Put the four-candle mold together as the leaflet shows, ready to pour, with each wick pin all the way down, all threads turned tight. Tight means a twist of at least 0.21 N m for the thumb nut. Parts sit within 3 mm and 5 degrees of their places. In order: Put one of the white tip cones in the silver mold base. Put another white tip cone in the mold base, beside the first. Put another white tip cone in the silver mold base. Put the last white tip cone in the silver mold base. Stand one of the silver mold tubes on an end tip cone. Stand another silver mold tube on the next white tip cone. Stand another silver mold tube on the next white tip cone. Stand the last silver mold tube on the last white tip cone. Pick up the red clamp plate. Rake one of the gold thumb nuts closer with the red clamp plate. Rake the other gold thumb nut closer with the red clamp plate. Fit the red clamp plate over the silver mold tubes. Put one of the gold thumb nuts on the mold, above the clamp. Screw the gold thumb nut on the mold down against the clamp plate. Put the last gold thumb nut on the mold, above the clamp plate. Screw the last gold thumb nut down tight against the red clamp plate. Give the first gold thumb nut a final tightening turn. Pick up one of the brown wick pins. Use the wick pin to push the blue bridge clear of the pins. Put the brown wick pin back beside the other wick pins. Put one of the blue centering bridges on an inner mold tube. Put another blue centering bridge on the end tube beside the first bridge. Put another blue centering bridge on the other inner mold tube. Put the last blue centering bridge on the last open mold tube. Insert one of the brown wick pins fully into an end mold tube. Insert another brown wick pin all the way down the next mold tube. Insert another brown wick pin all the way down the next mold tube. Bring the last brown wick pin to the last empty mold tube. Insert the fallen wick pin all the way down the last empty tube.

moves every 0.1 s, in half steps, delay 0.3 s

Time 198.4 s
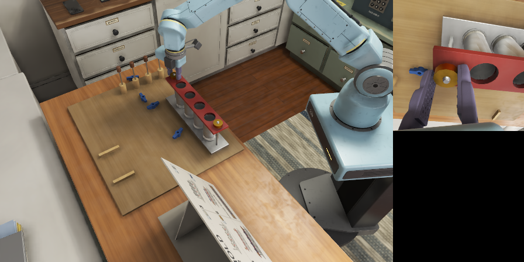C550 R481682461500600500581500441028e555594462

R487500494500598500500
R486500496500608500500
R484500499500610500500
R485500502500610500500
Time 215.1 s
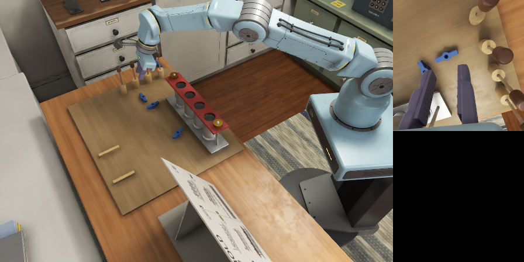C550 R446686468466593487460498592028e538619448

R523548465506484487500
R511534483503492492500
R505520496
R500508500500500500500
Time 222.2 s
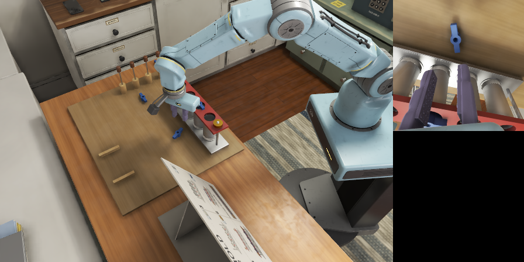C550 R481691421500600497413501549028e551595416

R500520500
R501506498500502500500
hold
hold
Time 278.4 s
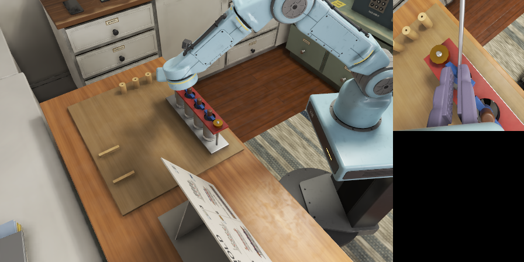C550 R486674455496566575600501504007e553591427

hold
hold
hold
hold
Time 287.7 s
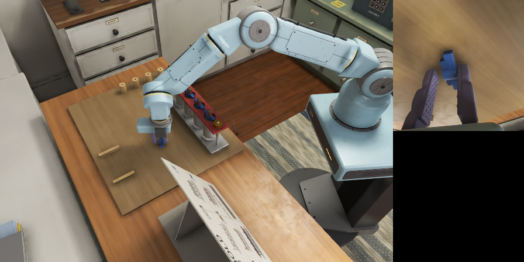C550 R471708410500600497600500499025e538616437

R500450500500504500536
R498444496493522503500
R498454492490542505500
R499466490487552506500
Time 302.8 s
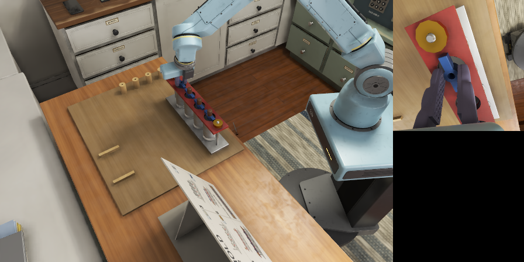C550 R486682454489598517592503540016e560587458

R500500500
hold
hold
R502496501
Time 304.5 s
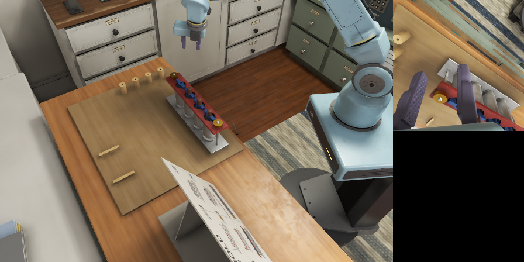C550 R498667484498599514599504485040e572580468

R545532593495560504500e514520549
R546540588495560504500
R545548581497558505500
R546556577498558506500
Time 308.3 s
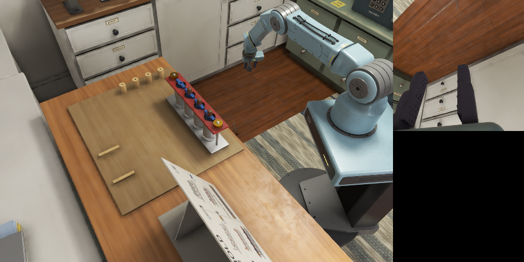C550 R561770584497598517401500483040e582661522

R500546500e500546500
R499544502e500544500
R500538500e500536500
R500526500e500524500
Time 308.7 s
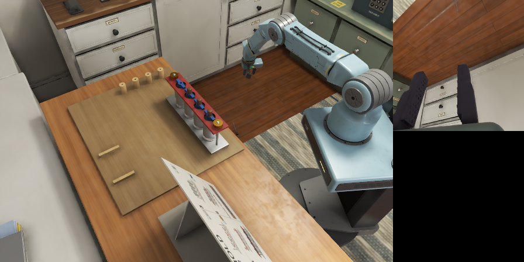C550 R561782584497598517402500483040e582672522

R500524500e500524500
R500524500e500524500
R500520500e500518500
R500518500e500518500
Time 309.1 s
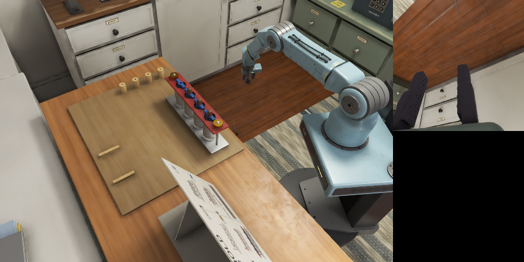C550 R561790584497598517402500483040e582680522

R500522500e500520500
R500522500e500522500
R500522500e500522500
R500522500e500522500
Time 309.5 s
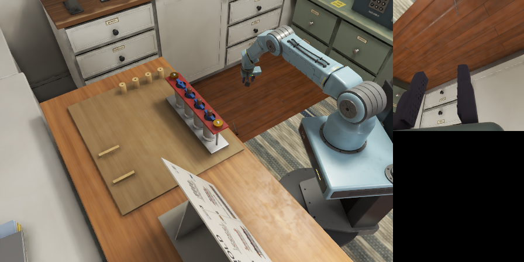C550 R561794584497598517402500483040e582685522

R500520500e500520500
R500518500e500516500
R500520500e500518500
R500522500e499522497
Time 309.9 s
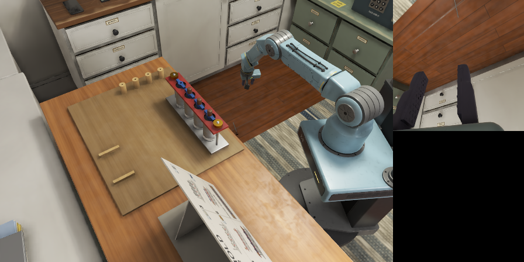C550 R561799584497598517402500483040e582690522

R500532500e500534500
R500542500e500544500
R500548500e500548500
R500544500e500544500
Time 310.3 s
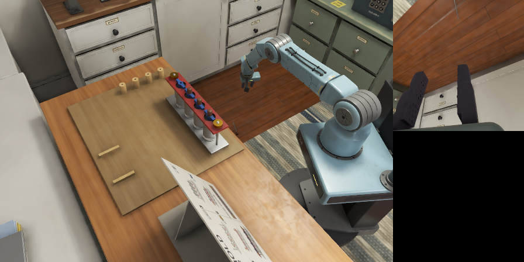C550 R561804584497598517401500483040e582694522

R500540500e500540500
R500538500e500538500
R500534500e500534500
R500532500e500532500
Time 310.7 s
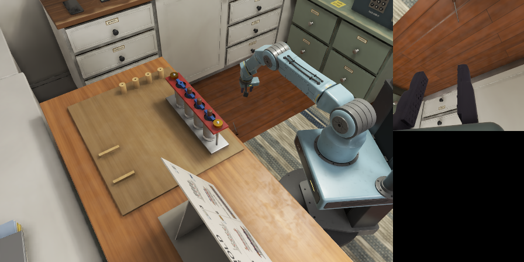C550 R561813584497598517402500483040e582704522

R500530500e501530498
R500538500e500538500
R500542500e500542500
R500540500e500540500
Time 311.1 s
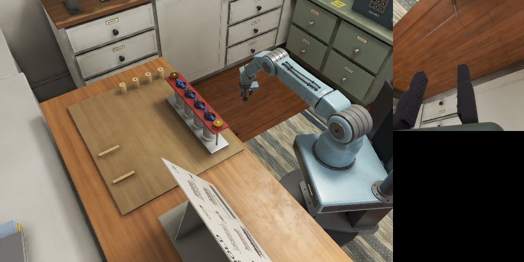C550 R561821584497598517402500483040e582712522

R500540500e500540500
R500538500e500538500
R500536500e500536500
R500532500e500534500
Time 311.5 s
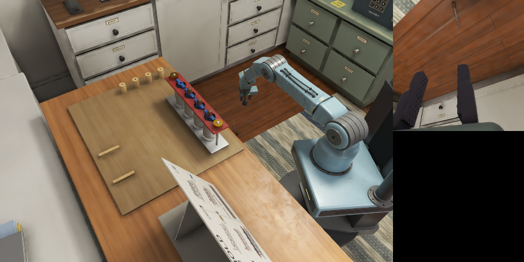C550 R561830584497598517402500483040e582720522

R500540500e500538500
R500534500e500534500
R500526500e500526500
R499518502e500518500
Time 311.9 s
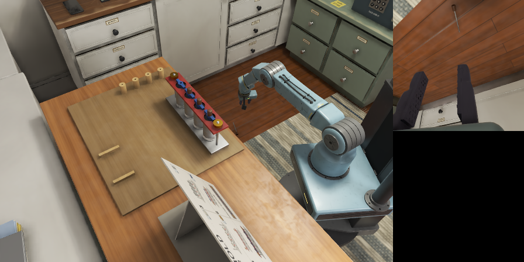C550 R561837584497598517401500483040e582728522

R500522500e500522500
R500524500e500524500
R500526500e500524500
R500526500e500526500
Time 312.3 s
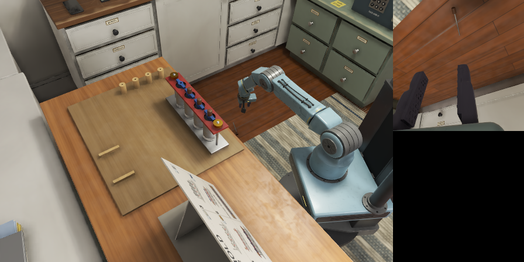C550 R561844584497598517402500483040e582734522

R500524500e500522500
R500522500e500524500
R500530500e500530500
R500536500e500536500
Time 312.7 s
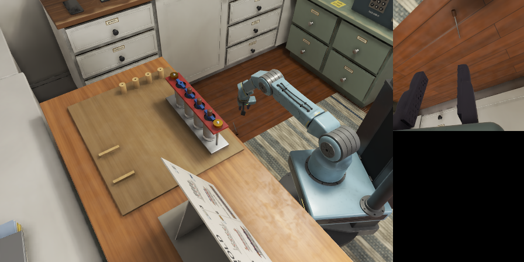C550 R561849584497598517402500483040e582740522

R500532500e502532501
R500528500e501526498
R500518500e500518500
R501514498
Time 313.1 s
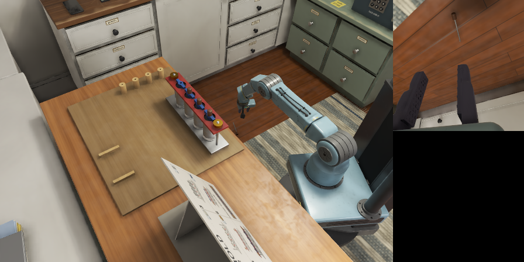C550 R561856584497598517402500483040e582746522

Re500506500
hold
hold
hold
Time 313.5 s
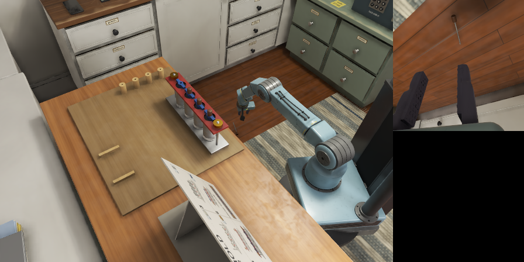C550 R561860584497598517402500483040e582750522

hold
R500506500e500506500
R500516500e499516497
R500528500e500528500
R500538500e500538500
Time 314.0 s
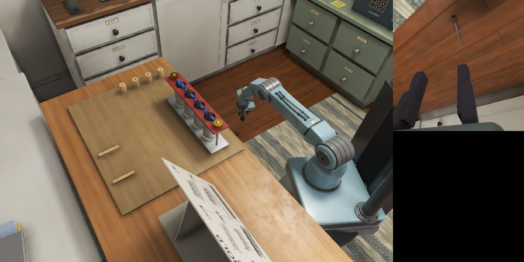C550 R561861584497598517401500483040e582751522

R499546502e500548500
R500556500e500556500
R500552500e500550500
R500538500e500536500
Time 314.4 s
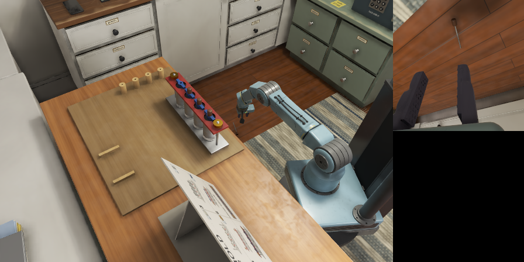C550 R561868584497598517401500483040e582757522

R500528500e500526500
R500526500e500526500
R500528500e500526500
R499526502e500528500
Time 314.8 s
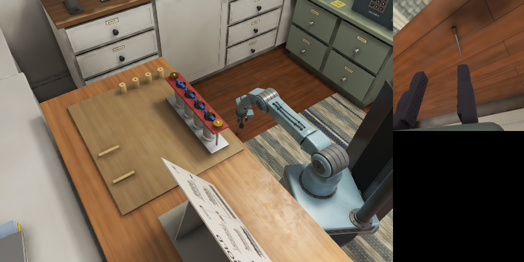C550 R561877584497598517402500483040e582767522

R500526500e500526500
R500524500e500522500
R500524500e500524500
R500524500e500524500
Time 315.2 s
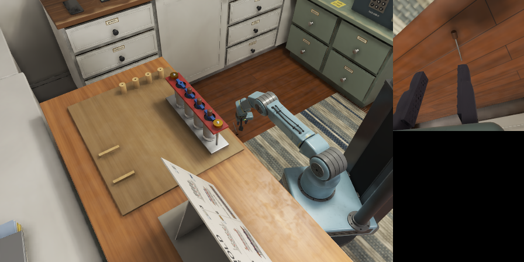C550 R561884584497598517401500483040e582773522

R500522500e498522499
R500522500e500522500
R500522500e500520500
R500522500e500522500
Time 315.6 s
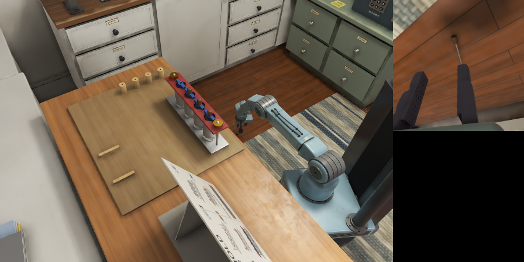C550 R561889584497598517401500483040e582779522

R500522500e500522500
R500520500e500520500
R500520500e500518500
R500520500e500522500
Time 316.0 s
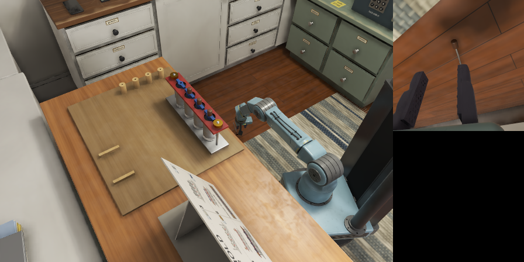C550 R561894584497598517402500483040e582784522

R500516500e500518500
R500508500
hold
hold
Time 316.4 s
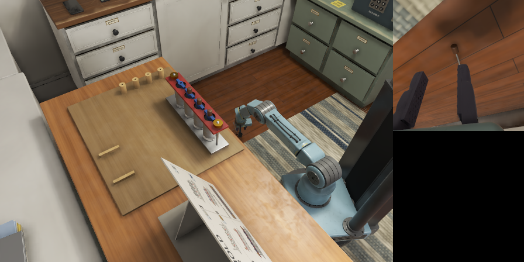C550 R561898584497598517401500483040e582788522

hold
hold
R499510509504500500490
R498520518511500502500
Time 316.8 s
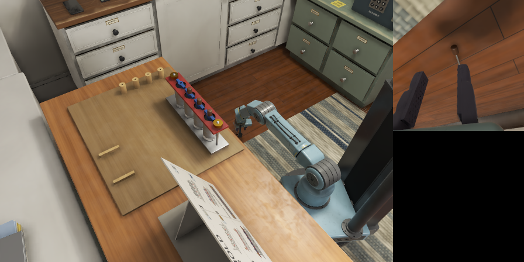C550 R561898584497598517402500483040e582789522

R497536531519500503500
R495546544526500504500
R495552549528500504500
R495552549528500504500
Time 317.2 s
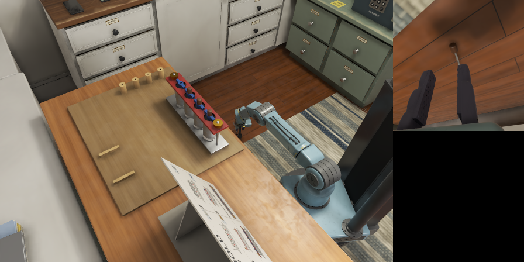C550 R560901587496597523402500483030e582792522

R495552537523500505500
R498548522516500505500
R500540512
R500530504503500499500
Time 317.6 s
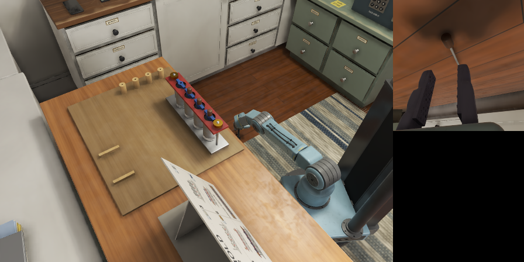C550 R559913597493591541402500483030e582807521

R499514502
hold
hold
hold
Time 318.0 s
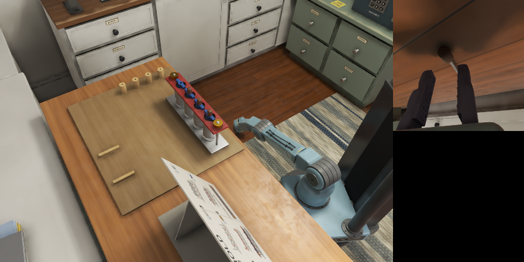C550 R559920599492589546402500482030e584820519

R503508499
R506514499502502501496
R507520500
R503522499
R503520499
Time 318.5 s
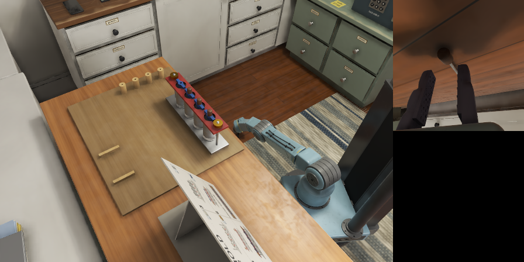C550 R559921599492588546402500482030e585821518

R504516500
hold
hold
hold
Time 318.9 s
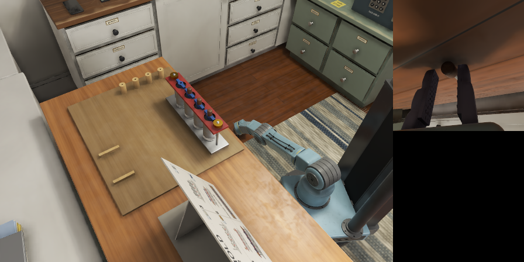C550 R560925599492588547401500483026e586827517

R500500500500500500483
hold
hold
hold
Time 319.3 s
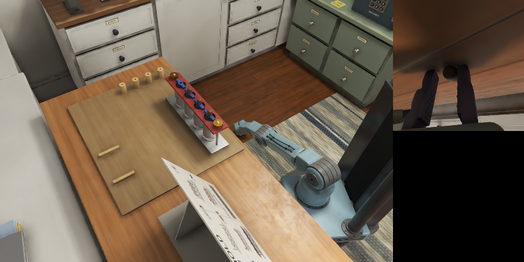C550 R560926599492588547401500483026e587828517

hold
hold
hold
hold
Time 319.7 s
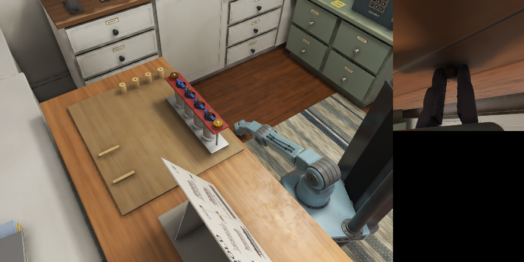C550 R560926599492588547401500483014e587828517

R500498500
R500494500e504498498
R500488500e504494498
R500482500e503484499
R500476500e502476501
R500468500e500470500
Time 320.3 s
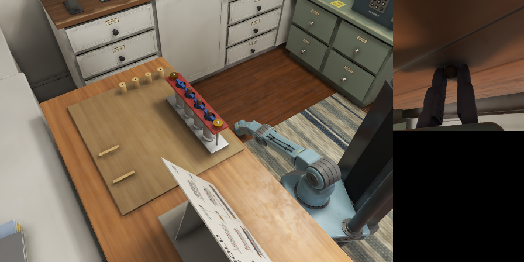C550 R560926599492588547401500483014e587828517

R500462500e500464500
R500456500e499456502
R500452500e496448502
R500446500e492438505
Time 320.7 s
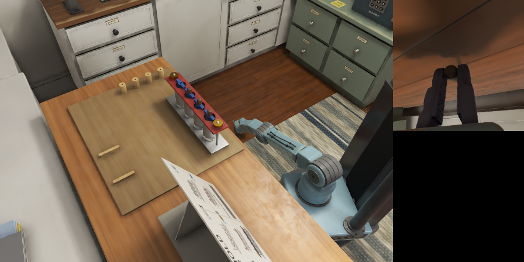C550 R560920599492588547401500483014e588823517

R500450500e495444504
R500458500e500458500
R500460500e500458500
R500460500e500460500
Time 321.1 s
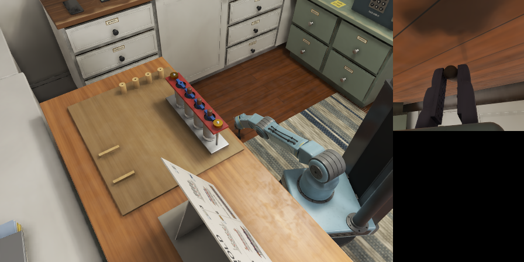C550 R560910599492588547401500483015e587811517

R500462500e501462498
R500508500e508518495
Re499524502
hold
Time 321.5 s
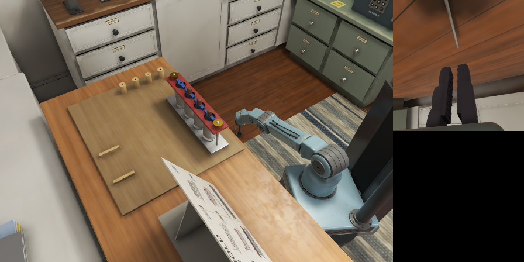C550 R560901599492588547401500483007e587802518

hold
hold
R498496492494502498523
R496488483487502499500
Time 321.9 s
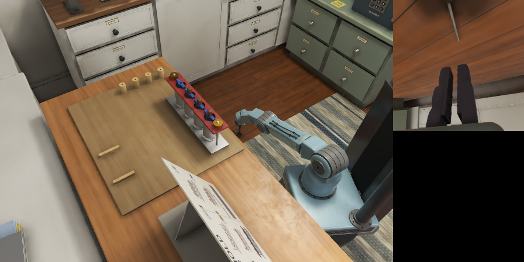C550 R560901599492588547401500483007e586803518

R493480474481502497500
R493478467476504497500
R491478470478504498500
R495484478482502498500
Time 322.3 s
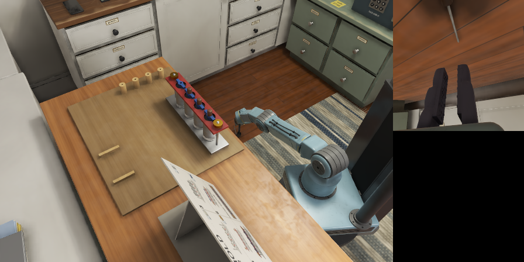C550 R560901598493590544401500484014e586800518

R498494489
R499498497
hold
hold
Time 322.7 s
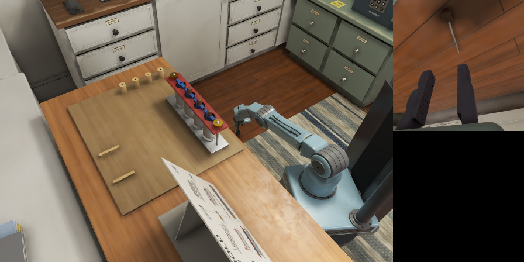C550 R559896591496596528401500487030e584793519

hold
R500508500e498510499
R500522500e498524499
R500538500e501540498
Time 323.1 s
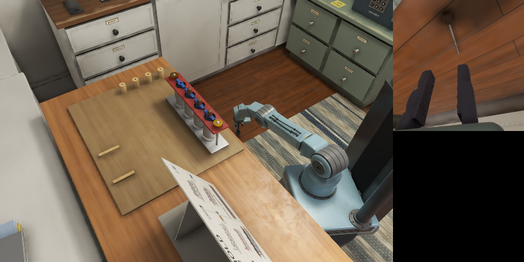C550 R558896591496596527401500487030e584793520

R500548500e504554498
R500542500e503546499
R500538500e500538500
R499534502e499534502
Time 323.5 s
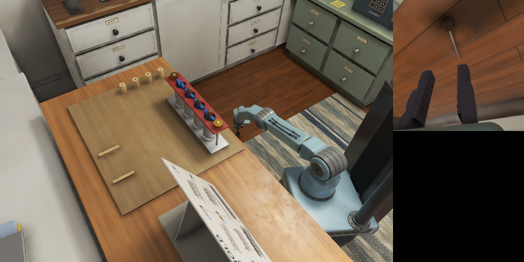C550 R558902591496596527401500487030e584798519

R500540500e500538500
R500538500e500538500
R500536500e500536500
R500534500e500534500
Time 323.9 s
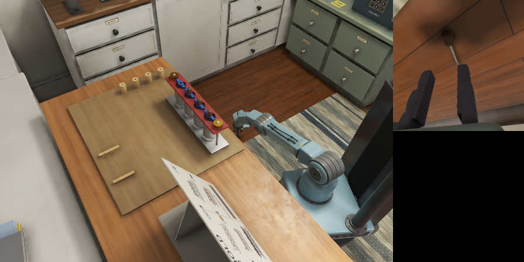C550 R558911591496596527401500487030e584808519

R500532500e499530502
R500522500e495518504
Re493504503
hold
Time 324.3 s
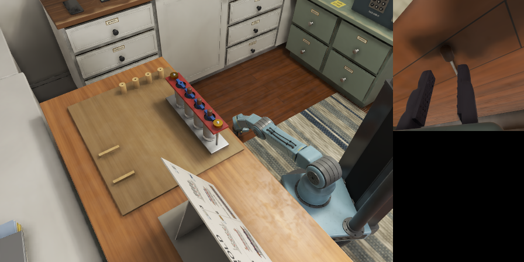C550 R558918591496596527401500487030e584816519

hold
hold
hold
R503510502
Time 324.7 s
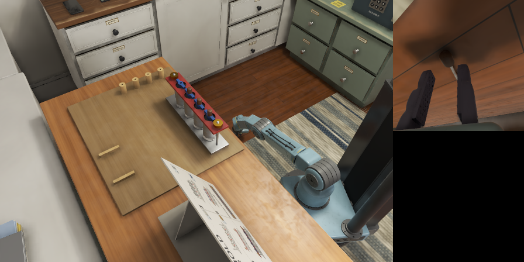C550 R558920591496596527401500487030e583818519

R505518503500500500496
R504524505
R502524504
R504522500
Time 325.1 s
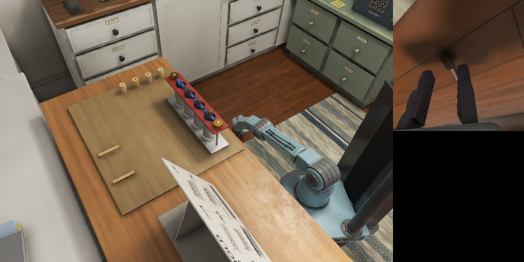C550 R559922591496596527401500487030e584819519

R504516500
R503510499
hold
hold
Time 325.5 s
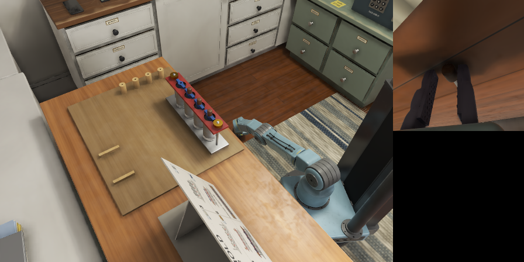C550 R560926592496596527401500487026e587827518

R502502501500500500482
hold
R500502500
hold
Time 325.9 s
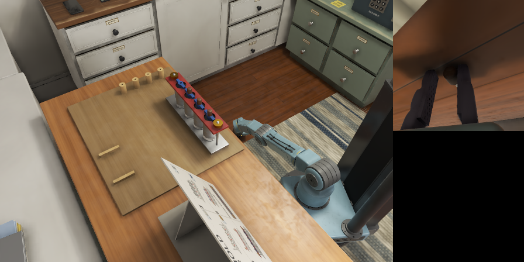C550 R560927592496596527401500487026e587829518

hold
hold
hold
hold
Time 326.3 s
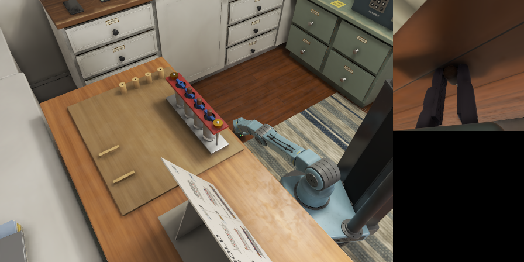C550 R560927592496596527401500487014e588829518

R500494500
R500486500
R499474502
R498470499
R500472500
R501480498
